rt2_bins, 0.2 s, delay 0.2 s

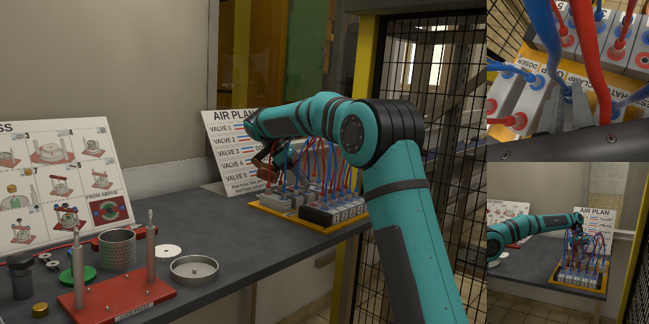R 649 -503 79, -61 -29 -74, -41 91 -2, 12. Base. Camera 70 540 402, 60 -76 -22, -78 -63 4

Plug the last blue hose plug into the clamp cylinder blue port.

0 128 128 128 128 128 129 205 128 128 128
